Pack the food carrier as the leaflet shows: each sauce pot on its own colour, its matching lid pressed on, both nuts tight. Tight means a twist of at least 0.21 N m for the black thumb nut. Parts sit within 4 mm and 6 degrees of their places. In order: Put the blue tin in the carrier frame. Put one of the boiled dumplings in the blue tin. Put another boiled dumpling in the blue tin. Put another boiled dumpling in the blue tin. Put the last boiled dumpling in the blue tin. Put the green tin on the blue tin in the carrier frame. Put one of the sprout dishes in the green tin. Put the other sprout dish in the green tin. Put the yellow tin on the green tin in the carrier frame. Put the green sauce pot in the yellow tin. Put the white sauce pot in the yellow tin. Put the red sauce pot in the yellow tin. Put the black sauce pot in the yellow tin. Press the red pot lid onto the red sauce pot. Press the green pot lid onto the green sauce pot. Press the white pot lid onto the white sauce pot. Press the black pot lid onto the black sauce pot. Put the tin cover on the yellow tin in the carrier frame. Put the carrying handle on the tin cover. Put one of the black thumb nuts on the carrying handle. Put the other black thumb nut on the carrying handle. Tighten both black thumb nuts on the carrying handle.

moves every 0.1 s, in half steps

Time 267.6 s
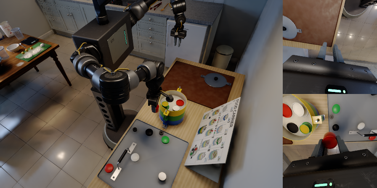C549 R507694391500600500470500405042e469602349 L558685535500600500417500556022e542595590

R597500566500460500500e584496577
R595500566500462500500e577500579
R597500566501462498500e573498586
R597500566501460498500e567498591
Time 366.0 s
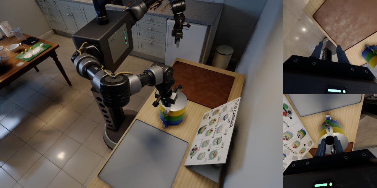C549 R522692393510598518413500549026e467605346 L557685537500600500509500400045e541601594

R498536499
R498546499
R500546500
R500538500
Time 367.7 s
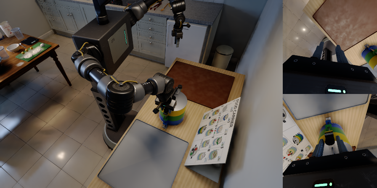C549 R522706393510598518413500548039e470614346 L557685537500600500509500400040e541601594

hold
R498492499498500501500 L498500493500498500500
R498482499495500503500 L498500485500494500500
R499462498490500505500 L498502466500484500500
R499438496485500508500e519440528 L497502445500474500500
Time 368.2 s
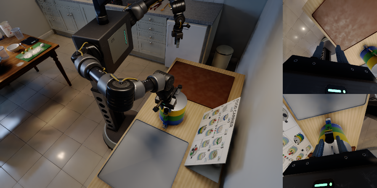C549 R521703393508599515413500549039e471611347 L557685534500600500514500401040e543600591

R499420496480494511500e522424538 L495502424500466500500
R497416495478486510500e524420547 L494504413500462500500
R497434495483476509500 L494504408500460500500
R497458497488466505500 L492504408500458500500e532484407
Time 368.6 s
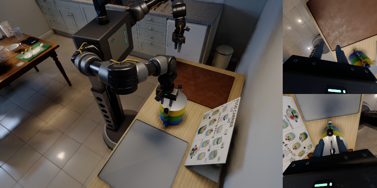C549 R521687392502600502409501541039e475597355 L556686518500600500538500408040e550597575

R499482498495460503500 L492504408500458500500e527486408
R499494498498458501500 L492504406500458500500
R501498498500458500500 L492502406500458500500
R500500500500458500500 L494504408498458499500
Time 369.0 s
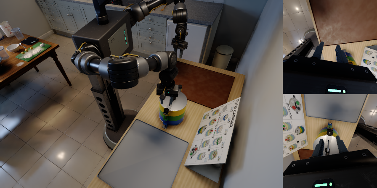C549 R521685391500600500401500514039e475594357 L554687500500600501563501423040e555595556

R499500502500458500500 L495504411498458499500
R499500502500458500500 L493504410498460499500
R499500502500458500500 L494504408500460500500e502500409
R500500500500458500500 L492504408500458500500
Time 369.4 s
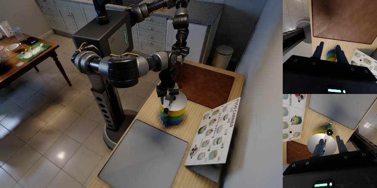C549 R521685392500600500401500488039e475593357 L553687484500600500580500441040e557596538

R500500500500458500500 L494504408500458500500
R500500500500460500500e500490506 L494502408498458499500
R499500502500458500500 L494504408498458499500e484502412
R499498502500458500500 L493504410500458500500e477494410
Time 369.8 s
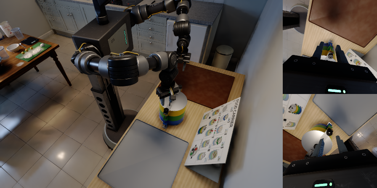C549 R521685391500600500410500457039e476592358 L552688463499600500595501470040e555598521

R499498502500458500500 L493502410501460498500e472496410
R500500500500460500500 L493504410501460498500e473508415
R499500498500460500500 L493506419498464499500
R500500500500458500500 L496510436498472499500
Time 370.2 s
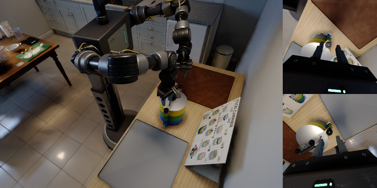C549 R521685391500600500426500433039e476590358 L550689446500600501600500497040e550599503

R501500502500458500500 L497514460498482499500
R501500502500458500500 L499516481500490500500
R501498502500458500500 L499514496
R499498502500458500500
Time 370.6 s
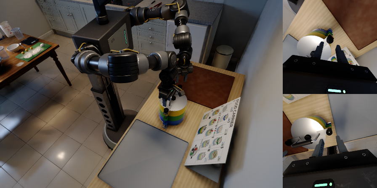C549 R521685392500600500448500414039e476590359 L550692440499600501600501506040e548602498

R500500500500460500500
R498500499500458500500
R500500500500458500500e500490506
R499498502500458500500
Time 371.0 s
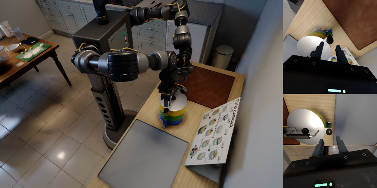C549 R521685392500600500475500403039e476589359 L550692440500600500600500506040e548602498

R499500502500458500500
R499500502500458500500
R500500500500460500500
R500500500500460500500
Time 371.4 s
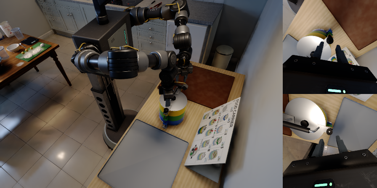C549 R521685392500600500503500400039e476587360 L550692440500600500600500506040e548602498

R500500500500458500500
R499500502500458500500
R499498502500458500500e498490506
R500498500500460500500
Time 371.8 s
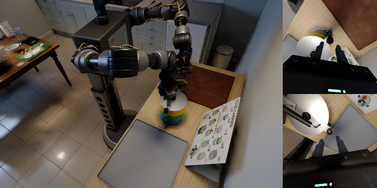C549 R521685392500600500532500405039e476586361 L550692440500600500600500506040e548602498

R500500500500460500500
R500500500500458500500
R500500500500458500500e500508494
R500500500500458500500
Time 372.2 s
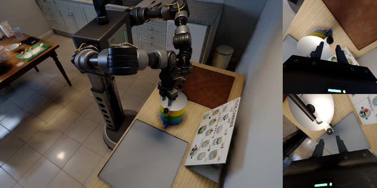C549 R521685392500600500555500416039e476586362 L550692440500600500600500506040e548602498

R500500500500458500500
R500500500500458500500
R499500502500460500500
R499500502500460500500
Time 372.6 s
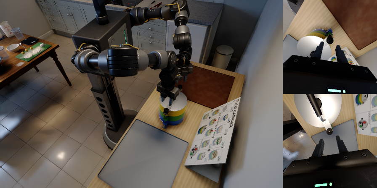C549 R521685392500600500576500435039e476586361 L550692440500600500600500506040e548602498

R499500502500458500500
R500500500500458500500
R500500500500458500500
R500498500500458500500e499506496
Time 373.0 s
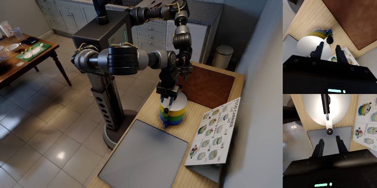C549 R521685392500600500591500459039e476585362 L550692440500600500600500506040e548602498

R499498502500458500500
R500500500500460500500e500510494
R500500500500458500500
R500500500500458500500
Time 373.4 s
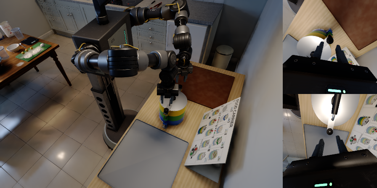C549 R521685392500600500600500491039e476587361 L550692440500600500600500506040e548602498

R500502500500458500500
R499504502500460500500
R499514502500464500500
R499530502500470500500
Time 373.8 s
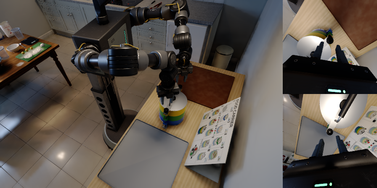C549 R521686392500600500598500519039e476586362 L550692440500600500600500506040e548602498

R500538500499480502500
R501530498
R500518500500498500500
hold
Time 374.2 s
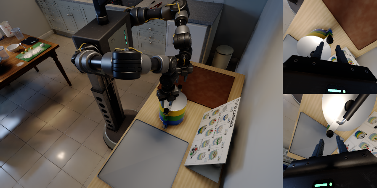C549 R521692392500600500596501528039e478590362 L550692440500600500600500506040e548602498

hold
hold
hold
R502508501 L502510501
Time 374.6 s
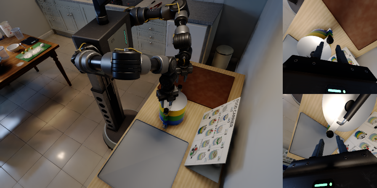C549 R521692392500600500596500527039e478590361 L550692440500600500600500506040e548602498

R502520501e506522493 L502520501
R500538500e512544489 L500538500
R500552500 L498550499
R499554498 L498554499
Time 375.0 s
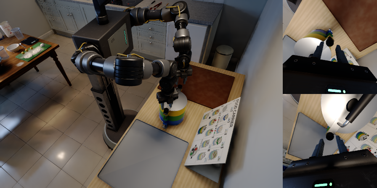C549 R521697392500600500596500527039e480597360 L550697441499600500600501506040e549607497

R500544500 L500544500
R499528502 L500530500
R499518502 L499518502
hold
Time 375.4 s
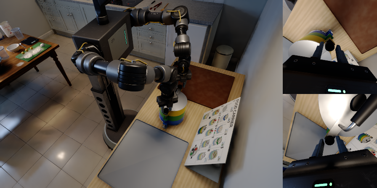C549 R522706392500600500596500527039e482602360 L550706440499600500600501506040e550612496

hold
hold
R500500500500500500460 L500500500498500499460
L500500500
hold
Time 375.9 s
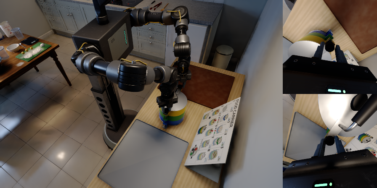C549 R522706392500600500596500527027e482602360 L550706440500600500600500506029e550612497

hold
R499500502500508500500 L500500500500508500500
R499500502500546500500 L500500500500542500500e493482494
R499500502500588500500 L500500500500580500500
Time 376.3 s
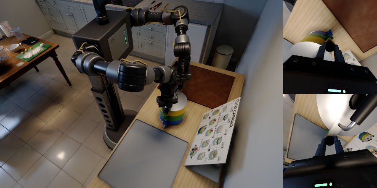C549 R521706392500600500599500517026e482603359 L550706440500600500600500496027e550611496

R499500502500612500500 L500500500500602500500
R499500502500618500500 L500500500500606500500
R499500502500620500500e497516491 L500500500500608500500
R501500502500620500500 L500500500500608500500
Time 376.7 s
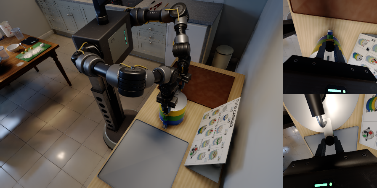C549 R521706392500600500581500442026e481607357 L550706440499600500572500431027e548606495

R501500502500620500500 L500500500500608500500e483468487
R502500501500620500500 L500500500500608500500e488480490
R502500501500620500500 L500500500500608500500
R502500501498620499500 L500500500500608500500e500500500
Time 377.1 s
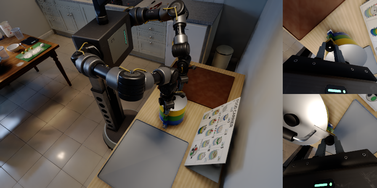C549 R521706392500600500513500401026e481610356 L550706440500600500507500400027e545602493

R502500501498620499500 L500500500500608500500e500500500
R502500501500620500500 L500500500500608500500e503504503
R502500499500620500500e500500500 L500500500500610500500e501502502
R502500499498620499500e501492502 L500500500499608502500
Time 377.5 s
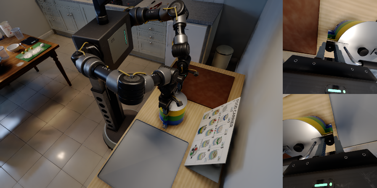C549 R521706392500600500437500423026e480613355 L550706440500600500437500422027e545602493

R501500498498618499500 L500500500499608502500e498496499
R501500498500620500500e500504500 L500500500500608500500e500498500
R501500498499620502500e503494503 L500500500499608502500e505506506
R501500498499618502500 L500500500499608502500e501500502
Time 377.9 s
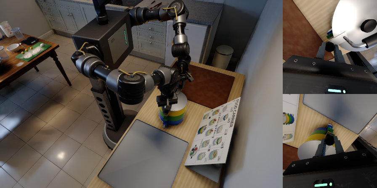C549 R521706393500600500400500493026e480613355 L550706440500600500401500484027e545602492

R501500498500620500500 L500500500499610502500e500500500
R501500498500620500500e501496502 L500500500500608500500e502504501
R499500498499620502500 L500500500500608500500
R499500498499620502500e500498500 L500500500499608502500e500500500
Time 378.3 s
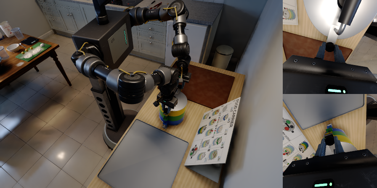C549 R522706392500600500427500568026e480613355 L550706440500600500417500555027e545602493

R498500499500620500500e500498500 L500500500502608501500e499500498
R498500499499620502500e501490502 L500500500502608501500
R498500499499618502500 L500500500500608500500
R498500499500610500500 L500500500500600500500
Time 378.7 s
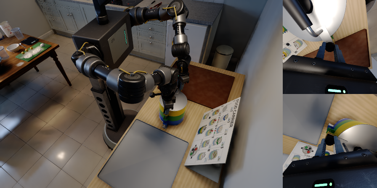C549 R522706392500600500500500600026e481613355 L550706440500600500476500597027e544600492

R498500499500574500500 L500500500502566501500
Re500500500 L500500500500530500500
hold
hold
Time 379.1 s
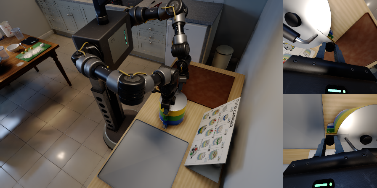C549 R522706392500600500532500595026e480614355 L550706440500600500506500600027e543598491

hold
R498500501500500500513 L500500500500500500513
hold
hold
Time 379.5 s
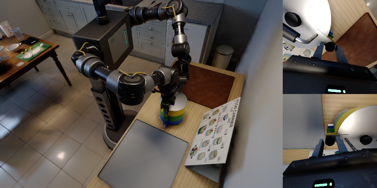C549 R521706392500600500533500595039e480614355 L550706440500600500506500600040e543598491

hold
R500500500500476500500 L498500499500476500500
R500500500500434500500 L498500499500434500500
R500500500500400500500e501480504 L500500500500400500500
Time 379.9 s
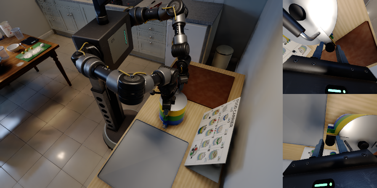C549 R521707392500600500505500600039e480613355 L550706440500600500478500598040e544600491

R500498500500388500500 L500500500500388500500
R500498500499388502500 L501500502502388501500
R499500502499386502500 L499500502502386501500
R500500500500386500500e502480507 L500500500501386498500
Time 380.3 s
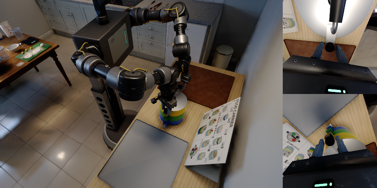C549 R521706392500600500433500575039e481610356 L550706440500600500416499554040e547605494

R500500500500384500500 L500500500501384498500
R500498500500386500500 L500500500500386500500
R499498502500386500500 L500498500500388500500
R500500500500386500500e503482509 L500500500500388500500
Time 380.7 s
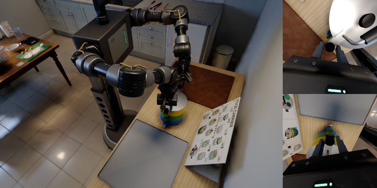C549 R521706392500600500400500505039e481606357 L550706440500600500402500479040e549611496

R500500500500386500500 L498500501500386500500
R500498500500386500500 L500500500501386498500e503512503
R500500500500386500500 L500500500501386498500e500502500
R500500500500386500500e501492504 L500498500500386500500e499496498
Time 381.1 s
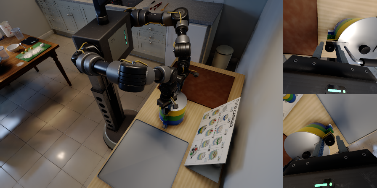C549 R522706392500600499426500433039e482603359 L550706440500600500446500416040e550614497

R500498500500386500500 L498500501500384500500e500500500
R500500500502388501500 L500500500500386500500e500500500
R500500500500386500500e499504496 L500500500500386500500e498502499
R500500500500386500500 L500500500500386500500e500500500
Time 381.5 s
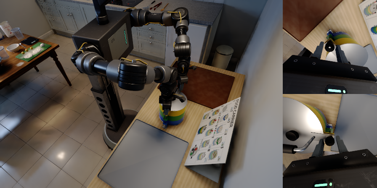C549 R522706392500600500494500400039e482602360 L550706440500600500522500402040e550614497

R498500499500386500500 L500500500500386500500e500500500
R500500500500384500500e499502498 L500500500500386500500e500500500
R499498502500386500500 L499498502500386500500e500500500
R499500502500386500500 L499500502500386500500e499498498
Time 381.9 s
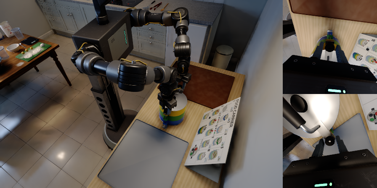C549 R521706392500600500559500419039e482602360 L550706440500600500579500438040e550614497

R500500500500386500500e499504498 L500500500500386500500e501500498
R500500500500384500500 L500500500500386500500e499498498
R498500499502388501500 L500500500500386500500e500502500
R500498500500386500500e499502498 L498498499500386500500e498498499
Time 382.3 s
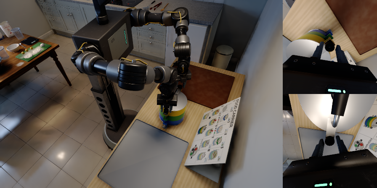C549 R521706392500600500599500485039e482601360 L550706440500600500599500511040e550614497

R499500502500386500500 L499500502500384500500e500502500
R500500500500410500500 L499500502500410500500
R500500500500450500500 L500500500500452500500
hold
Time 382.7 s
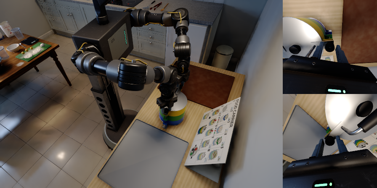C549 R521706392500600500590500544039e482602360 L550706440500600500575500566040e551615497

L500498500500498500500
hold
hold
R500500500500500500460 L500500500500500500460
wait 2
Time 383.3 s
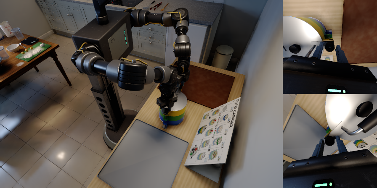C549 R521706392500600500590500544031e482602360 L550706440500600500574500567038e551615497

hold
hold
hold
R500498500500508500500 L500500500500508500500
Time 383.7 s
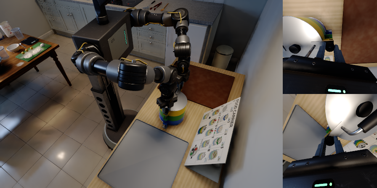C549 R521706392500600500590500544026e482602360 L550706440500600500575500567027e551615497

R500498500500544500500 L500500500500544500500
R500500500500584500500 L500500500500584500500
R500500500500608500500 L500500500500608500500e493470496
R500500500500614500500 L500500500500614500500
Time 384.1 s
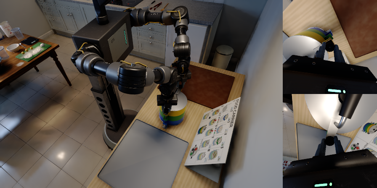C549 R521706392500600500599500489026e482604359 L550706440500600500599500516027e550612496

R500500500500614500500 L500500500500614500500
R500500500500616500500 L500500500500614500500
R500500500500614500500 L500500500500614500500e487472488
R500500500500614500500 L500500500500614500500
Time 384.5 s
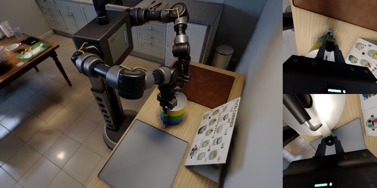C549 R521707392500600500562500422026e481608356 L550706440500600500581500442027e548607495

R500500500500614500500 L500500500500614500500
R500500500500614500500 L500500500500614500500
R500500500500616500500e499514496 L500500500500614500500e490484491
R500500500500616500500 L500500500500614500500e499498498
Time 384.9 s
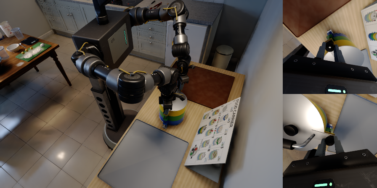C549 R521707392500600500489500401026e480612355 L550706440500600500517500401027e545602493

R500500500500614500500 L500500500500614500500e500500500
R500500500500614500500e500498500 L500500500500614500500e501506498
R500500500500614500500 L500500500500614500500e499500498
R500500500500614500500 L500500500500614500500e499500498
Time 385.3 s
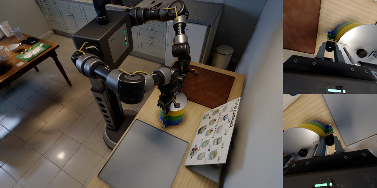C549 R521707392500600500422500438026e481613355 L550707440500600500442500418027e546603493

R500500500500614500500e500498500 L500500500500614500500e499500498
R500500500500614500500e503490505 L501500498500614500500e500502500
R500500500500614500500 L501500498500614500500e499500498
R500500500500614500500 L501500498500614500500e499500498
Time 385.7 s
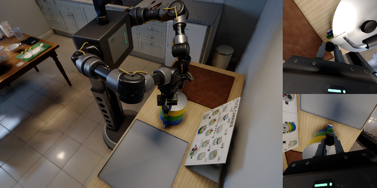C549 R521707392500600500400500501026e481613355 L550707440500600500404500473027e545603493

R500500500500614500500e500498500 L501500498500614500500e499498498
R500500500500614500500e501492502 L501500498500614500500e502504501
R500500500500614500500 L501500498500614500500
R500500500500614500500e499508498 L501500498500612500500e500500500
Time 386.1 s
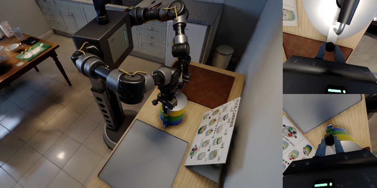C549 R521707392500600500437500578026e481613355 L550707440500600500418500557027e545602492

R500500500500614500500e501496502 L501500498500614500500e502506501
R500500500500614500500 L500500500500614500500
R500500500500614500500e499508498 L500500500500614500500
R500500500500608500500 L500500500500608500500
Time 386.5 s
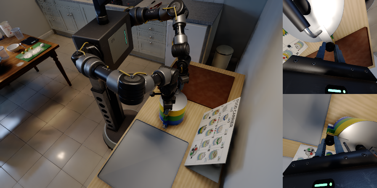C549 R521707392500600500510500600026e480614355 L550707440500600500482500598027e545601492

R500500500500572500500 L500500500500572500500
R500500500500532500500
hold
hold
R500500500500500500513 L500500500500500500513
